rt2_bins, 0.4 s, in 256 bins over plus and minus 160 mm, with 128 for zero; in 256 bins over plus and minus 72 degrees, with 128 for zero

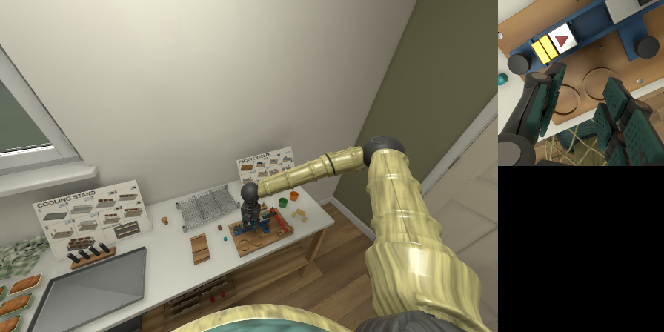R 604 -183 122, 0 -1 -100, -62 -79 1, 42. Base. Camera 133 -26 861, 77 -24 -60, -30 -95 0

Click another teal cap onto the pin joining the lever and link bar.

0 137 200 116 129 128 135 158 128 128 128
